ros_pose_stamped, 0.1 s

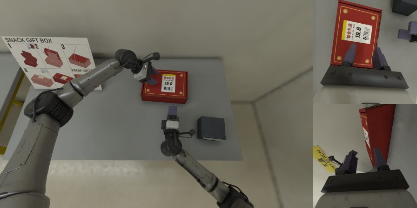R 422 -78 119, 98 -9 -18, -18 2 -98, 47. L 581 12 175, -6 -66 -75, -100 9 0, 45. Head 0 69. Camera 216 0 751, 36 0 -93, 0 -100 0
right_pose: {position: {x: 0.4217, y: -0.0775, z: 0.1188}, orientation: {x: -0.519, y: 0.566, z: -0.472, w: 0.433}}
right_gripper: {position: 0.0469}
left_pose: {position: {x: 0.5808, y: 0.0120, z: 0.1753}, orientation: {x: 0.630, y: -0.690, z: 0.242, w: 0.262}}
left_gripper: {position: 0.0451}
head: {pan: 0.001, tilt: 1.200}

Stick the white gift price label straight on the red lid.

right_pose: {position: {x: 0.4078, y: -0.0825, z: 0.1317}, orientation: {x: -0.517, y: 0.564, z: -0.474, w: 0.436}}
right_gripper: {position: 0.0869}
left_pose: {position: {x: 0.5919, y: 0.0431, z: 0.1923}, orientation: {x: 0.631, y: -0.689, z: 0.239, w: 0.265}}
left_gripper: {position: 0.0851}
head: {pan: -0.001, tilt: 1.200}
